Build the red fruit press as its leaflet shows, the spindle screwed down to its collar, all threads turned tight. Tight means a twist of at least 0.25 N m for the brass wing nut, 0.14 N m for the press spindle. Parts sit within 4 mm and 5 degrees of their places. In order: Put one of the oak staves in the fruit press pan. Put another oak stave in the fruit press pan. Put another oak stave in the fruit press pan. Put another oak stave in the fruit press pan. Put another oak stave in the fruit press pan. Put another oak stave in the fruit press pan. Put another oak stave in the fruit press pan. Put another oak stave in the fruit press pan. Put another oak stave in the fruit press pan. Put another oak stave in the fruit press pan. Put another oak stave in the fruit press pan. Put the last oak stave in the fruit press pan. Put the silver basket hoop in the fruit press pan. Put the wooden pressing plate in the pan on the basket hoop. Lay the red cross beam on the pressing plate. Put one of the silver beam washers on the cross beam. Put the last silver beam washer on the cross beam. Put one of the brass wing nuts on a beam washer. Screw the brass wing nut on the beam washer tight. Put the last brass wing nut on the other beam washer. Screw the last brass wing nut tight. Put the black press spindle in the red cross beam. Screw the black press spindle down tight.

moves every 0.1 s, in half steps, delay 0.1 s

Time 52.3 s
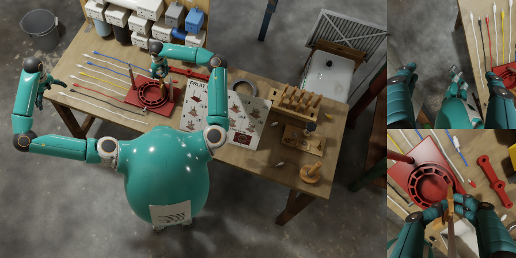C563 R469904530502600506580495560006t500488644i512510646m488510646e536837498 L348864471500600501566500575126t500575645i512426647m488426647e341838404

R500516500
hold
Rt500525486i500478488
hold
Rt500520491i500483492m500483493
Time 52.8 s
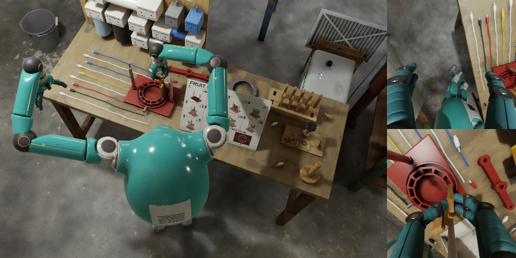C563 R469905530502600507580495560006t500488644i512510646m488510646e536837498 L348864471500600501566500575126t500575645i512426647m488426647e341838404

Rt500507497i500494498m500494498
Rt500499500i500501500m500501500
Rt500498500i500502500m500502500
Rt500497500i500503500m500503500
Rt500496500i500504500m500504500
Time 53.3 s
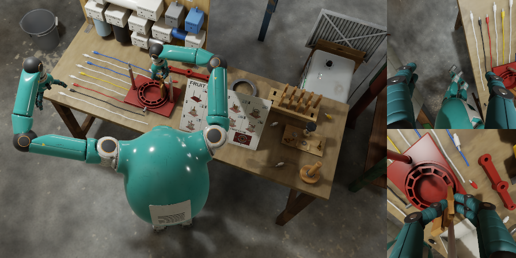C563 R469907530502600506580495560011t500485645i512513646m488513646e536838498 L348864471500600501566500575126t500575645i512426647m488426647e341838404

Rt500494500i500506500m500506500
Rt500496501
Rt500498501
hold
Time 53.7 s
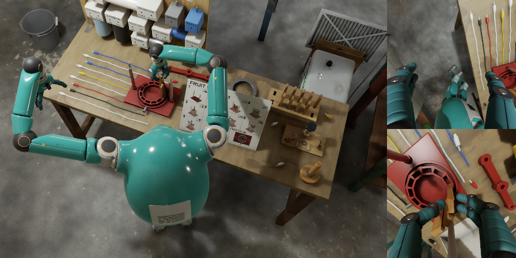C563 R469906530502600506580495560022t500480645i512518646m488518646e536838498 L348863471500600501566499575126t500575645i512426647m488426647e341838404

R500496500
R500478500
R504456500500504500500
R528450499500524498500
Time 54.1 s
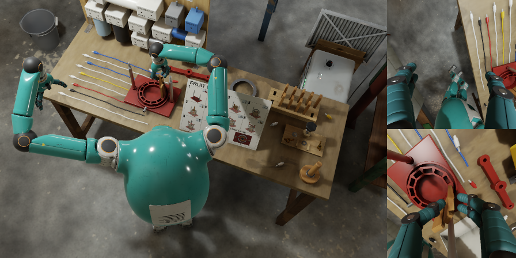C563 R469903530502600506580495560022t500480646i512519646m488519646e536837498 L348864471500600501566500575126t500575645i512426647m488426647e341838404

R554454499500548498500e540464483
R580464496498564500500e560464479
R594474494498570500500
R600480492500572500500
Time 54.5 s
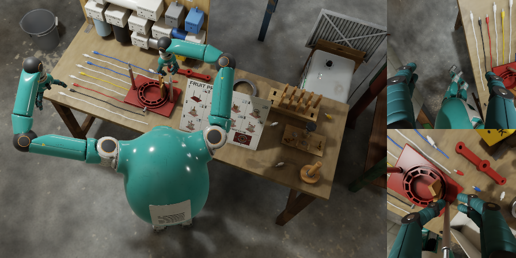C563 R485893529504600504598495520022t500480646i512519646m488519646e549828493 L348863471500600501566499575126t500575645i512426647m488426647e341838404

R602488492498574500500
R602488492498574500500
R602490490500572500500
R602494488500572500500
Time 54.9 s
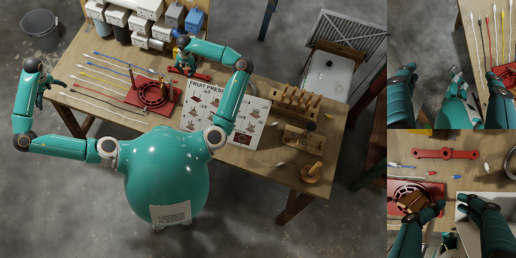C563 R508891527504600502593496465022t500480646i512519646m488519646e567827485 L348864471500600501566499575126t500575645i512426647m488426647e341838404

R602496488498572500500e569496455
R600498488498572500500e565498451 Le500500500
R600498486500572500500e563502449
R602504484500572498500
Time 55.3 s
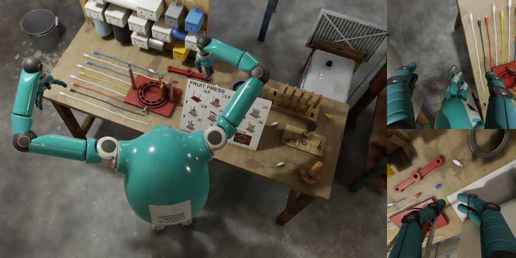C563 R530891524503600498561497421022t500480646i512519646m488519646e583827475 L348864471500600500566500575126t500575645i512426647m488426647e341839405

R600494484502572500500
R600500482500572500500
R598500482500572500500
R600498480500572498500
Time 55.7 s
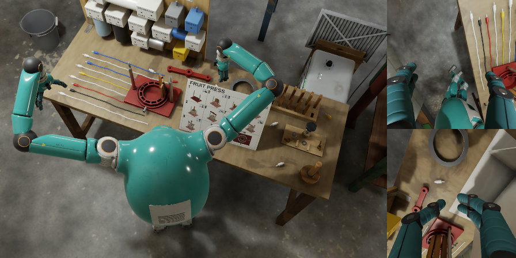C563 R550890521502600498517498401022t500480646i512519646m488519646e593830465 L348863471500600501566499575126t500575645i512426647m488426647e341839404

R600498478500572498500
R600494478500574500500
R598492478500572500500
R598492476502572498500
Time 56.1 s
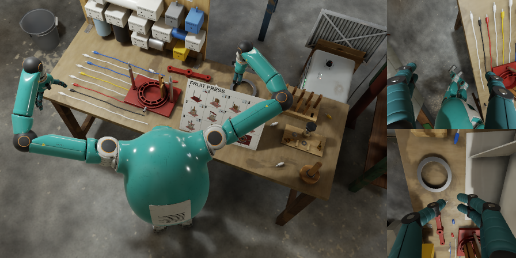C563 R572889516500600498462498408022t500480646i512519646m488519646e603835452 L348864471500600501566499575126t500575645i512426647m488426647e341839404

R598494476502572498500
R600496478500572498500
R600498478500572498500
R600502478502572498500
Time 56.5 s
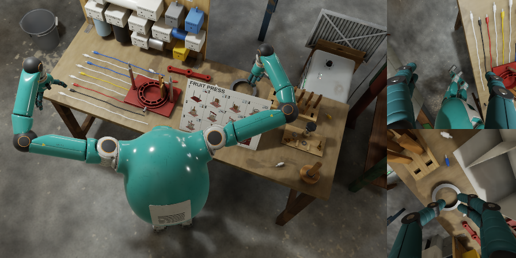C563 R594888511499600498419498441022t500480646i512519646m488519646e609841441 L348864471500600501566499575126t500575645i512426647m488426647e341839404

R600506480502572498500
R600510480500572498500e510520476
R598516480500572498500
R592524484500570498500
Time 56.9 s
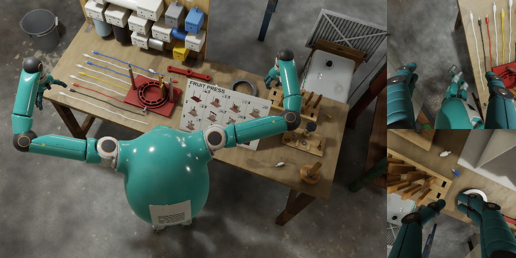C563 R618890505499600500400499500022t500480646i512519646m488519646e612846433 L348863471500600501566499575126t500575645i512426647m488426647e341838404

R582534484500564498500
R554536491502546498500
R524536496502528498500
R508524498500514500500
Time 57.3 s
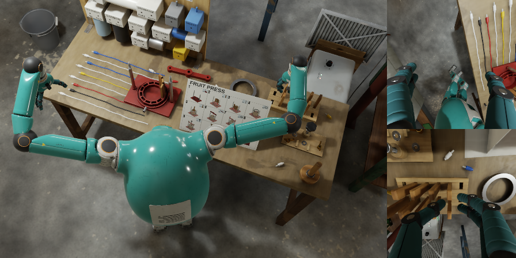C563 R631897503500600500406500534022t500480646i512519646m488519646e612846431 L348864471500600501566499575126t500575645i512426647m488426647e341838404

hold
hold
hold
R500518500
R500536500
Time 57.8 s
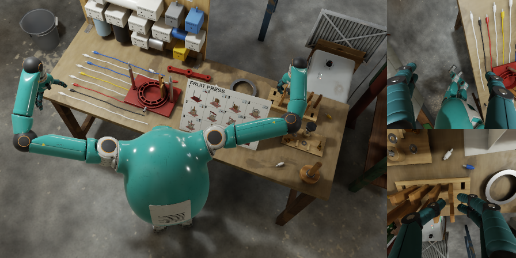C563 R631899503500600500407500537022t500480646i512519646m488519646e612847431 L348864471500600501566499575126t500575645i512426647m488426647e341838404

R500542500
R500534500
R500520500
hold
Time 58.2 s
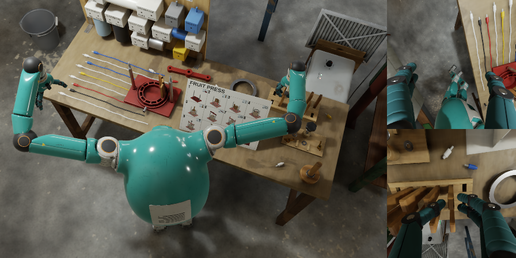C563 R631907503500600500407500537022t500480646i512519646m488519646e612847431 L348864471500600501566500575126t500575645i512426647m488426647e341838404

hold
Rt500504500i500496500m500496500
Rt500505500
Rt500505500i500496500m500496500
Rt500505500i500495500m500495500
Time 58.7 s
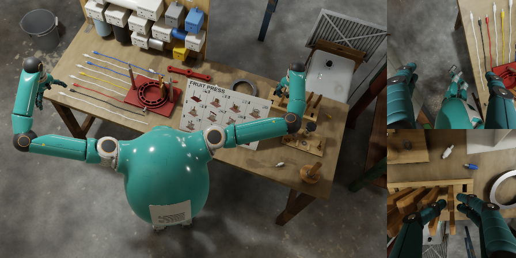C563 R631908503500600500407500537015t500484646i512516646m488516646e613847431 L348864471500600501566499575126t500575645i512426647m488426647e341838404

Rt500505500
Rt500505500i500495500m500495500
Rt500501500i500499500m500499500
Rt500511495i500492497m500492497
